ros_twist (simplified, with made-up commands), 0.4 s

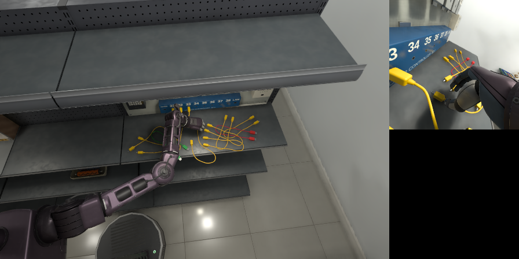R 425 -674 1104, 23 -13 -96, -27 -96 7, 25, tips 13 21 104, 18 58 105, 3 58 105, -11 59 102, -23 60 92. Base. Camera -98 -514 2001, 48 -14 -87, -28 -96 -1

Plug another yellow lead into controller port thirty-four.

twist: {linear: {x: 0.012, y: -0.005, z: -0.021}, angular: {x: 0.00, y: 0.00, z: 0.02}}
gripper: {position: 0.025}
thumb: {thumb_x: 0.000, thumb_y: 0.000, thumb_z: 0.000}
index: {index_x: 0.000, index_y: 0.000, index_z: 0.000}
middle: {middle_x: 0.000, middle_y: 0.000, middle_z: 0.000}
ring: {ring_x: 0.000, ring_y: 0.000, ring_z: 0.000}
little: {little_x: 0.000, little_y: 0.000, little_z: 0.000}
cmd_vel: {linear: {x: 0.000, y: 0.000}, angular: {z: 0.000}}
